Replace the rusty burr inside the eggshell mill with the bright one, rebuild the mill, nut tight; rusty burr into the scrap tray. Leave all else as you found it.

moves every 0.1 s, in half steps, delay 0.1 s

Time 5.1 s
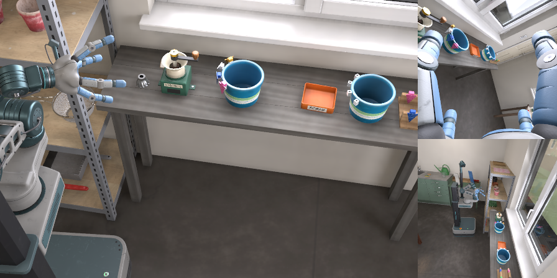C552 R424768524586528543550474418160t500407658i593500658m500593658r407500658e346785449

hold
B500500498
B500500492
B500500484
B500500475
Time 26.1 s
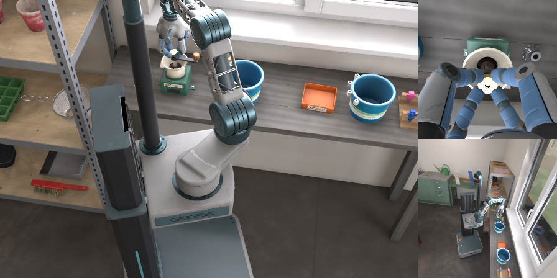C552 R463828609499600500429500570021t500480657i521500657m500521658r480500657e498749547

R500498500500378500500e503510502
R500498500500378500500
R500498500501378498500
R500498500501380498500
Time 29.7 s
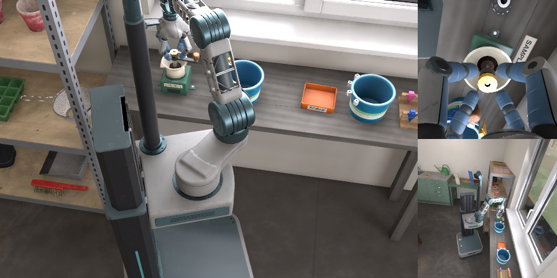C552 R463827609500600500566500575046t500467657i533500657m500532658r467500657e497748547

R500500500500620500500t500505500i494500500m500493500r506500500
R500500500500622500500t500511500i488500500m500487500r512500500
R500500500500612500500t500511500i488500500m500487500r512500500
R500500500502568501500t500509500i491500500m500495499r509500500
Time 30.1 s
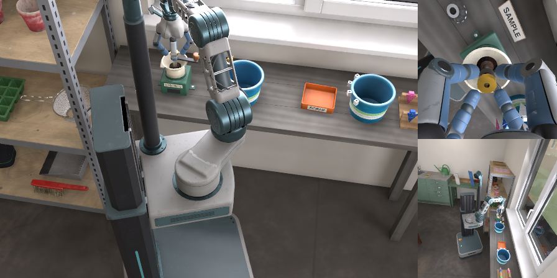C552 R463828609500600500600500496035t500473657i528500658m500527658r472500657e496747547

R500498500502514501500t500509495i486500493m500485492r514500493
R500500500500450500500t500521487i468500479m500466478r532500479
R500500500500402500500t500531477i455500462m500453461r545500462
R500496500500382500500r545500462
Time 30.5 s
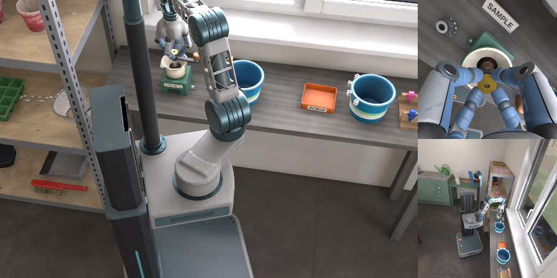C552 R463828609500600500598500481023t500479656i521500657m500521657r479500657e496747547

R501496498500380500500t500530480r544500463
R501496498500378500500e507508500
R501496498500378500500
R501496498500378500500
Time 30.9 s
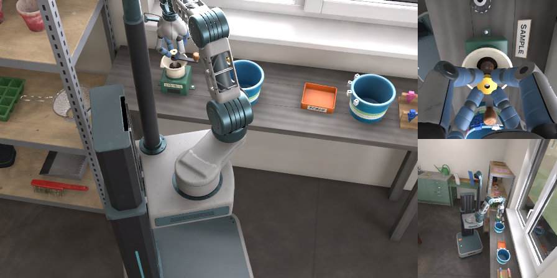C552 R463828609500600500577500563022t500479655i520500656m500520657r479500656e496748547

R501496498500378500500
R501496498499380502500
R501496498500380500500
R501496498500378500500
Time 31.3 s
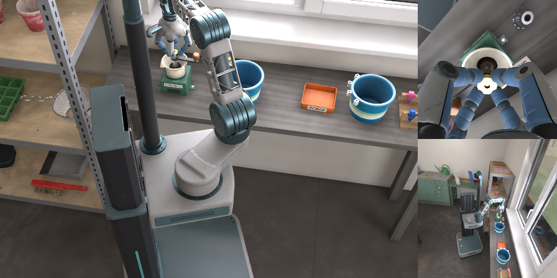C552 R463828609500600500499500600022t500479655i520500656m500520657r479500656e497749547

R501496498500378500500
R502496501498380499500
R500496500501380498500
R501496498501378498500
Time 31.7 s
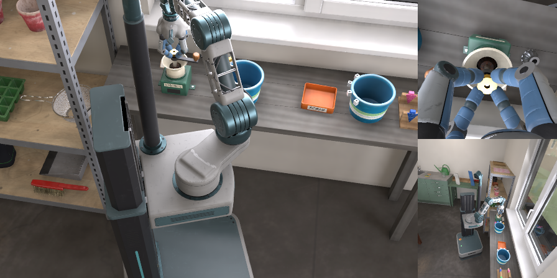C552 R463828609500600500421500562022t500479655i520500656m500520657r479500656e497750547

R503496500500378500500
R502496501498380499500
R502496501501380498500
R500496500503380500500t500529481r544500463
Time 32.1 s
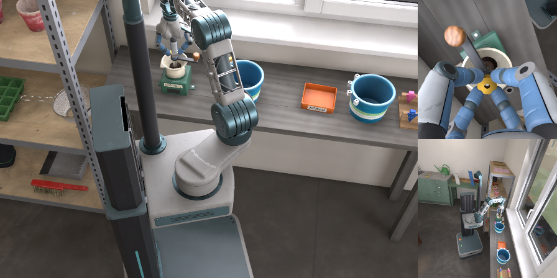C552 R463828609500600499403499478022t500479655i520500656m500520657r479500656e498750547

R500496500502378501500e504506498
R500496500501378498500
R500496500501378498500
R500496500501380498500
